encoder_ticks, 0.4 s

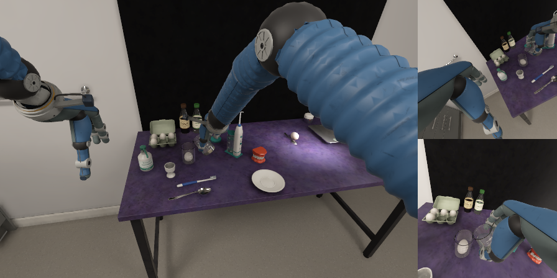R joints 115 -11 2 71 65 11 -30, 960 -135 135, 26 21 -94, 90 -40 16, 62, tips 26 30 198, 42 119 199, 11 116 199, -19 69 90. L joints 154 -1 1 114 -19 -2 20, 692 253 305, 0 0 -100, -100 0 0, 154, tips 27 17 196, 37 -167 198, 7 -168 200, -22 -169 194. Torso joints 355. Camera 112 -14 690, 83 -14 -53, -17 -99 0
3351,1928,2070,2853,2793,2173,1710,62,26,30,198,42,119,199,11,116,199,-19,69,90,3799,2041,2059,3350,1830,2023,2276,154,27,17,196,37,-167,198,7,-168,200,-22,-169,194,355

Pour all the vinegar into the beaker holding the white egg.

3347,1903,2039,2832,2880,2151,1618,48,29,48,195,41,110,199,11,108,197,-19,69,90,3799,2042,2060,3350,1829,2022,2276,154,27,17,196,37,-167,198,7,-168,200,-22,-169,194,355
